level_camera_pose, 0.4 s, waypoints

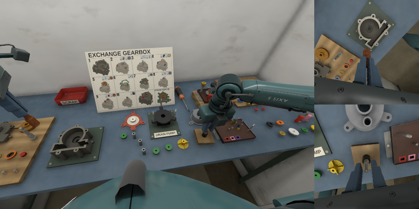R 206 422 286, 0 100 -1, 99 0 16, 20. L -378 252 228, 0 100 1, 55 1 -84, 5. Base. Head -9 45. Camera 1353, 0 70 71, 100 0 0
R552606322500600499599500516020 L405563307500600501555501416005 B500500500 E500500

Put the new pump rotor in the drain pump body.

R552605322500600499599500516000 L405563307500600501555500416000 E499500
